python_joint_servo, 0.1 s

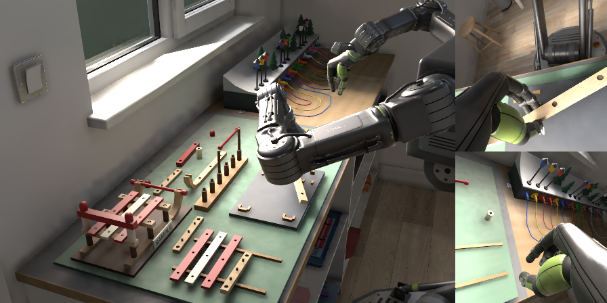R joints 101 48 -97 128 -119 95 -77, 442 -188 185, 0 0 -100, 91 -41 0, 7, tips 15 31 124, 15 62 125, 6 44 74, -10 40 66, -22 39 60. L joints 64 41 -69 102 98 -92 -80, 386 147 64, 13 11 -98, 74 65 17, 13, tips 15 -32 124, 24 -60 126, 7 -60 125, -10 -43 56, -22 -42 51. Torso joints 336. Base. Camera -234 1235 763, 55 -70 -46, -79 -61 -2
right.servo_j([1.769, 0.836, -1.691, 2.229, -2.082, 1.665, -1.344])
right.gripper.move(0.007)
right.move_thumb(0.015, 0.031, 0.124)
right.move_index(0.015, 0.062, 0.125)
right.move_middle(0.006, 0.044, 0.074)
right.move_ring(-0.010, 0.040, 0.066)
right.move_little(-0.022, 0.039, 0.060)
left.servo_j([1.115, 0.717, -1.212, 1.781, 1.714, -1.612, -1.403])
left.gripper.move(0.013)
left.move_thumb(0.015, -0.032, 0.124)
left.move_index(0.024, -0.060, 0.126)
left.move_middle(0.007, -0.060, 0.125)
left.move_ring(-0.010, -0.043, 0.056)
left.move_little(-0.022, -0.042, 0.051)
torso.move(0.336)
base.move(0.000, 0.000, 0.000)

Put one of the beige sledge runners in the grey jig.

right.move_thumb(0.015, 0.031, 0.125)
right.move_index(0.015, 0.063, 0.126)
right.move_middle(0.006, 0.043, 0.075)
right.move_little(-0.021, 0.039, 0.059)
left.servo_j([1.110, 0.734, -1.224, 1.827, 1.715, -1.660, -1.510])
left.gripper.move(0.000)
left.move_thumb(0.017, -0.050, 0.118)
left.move_index(0.022, -0.050, 0.122)
left.move_middle(0.006, -0.052, 0.121)
left.move_little(-0.022, -0.041, 0.051)
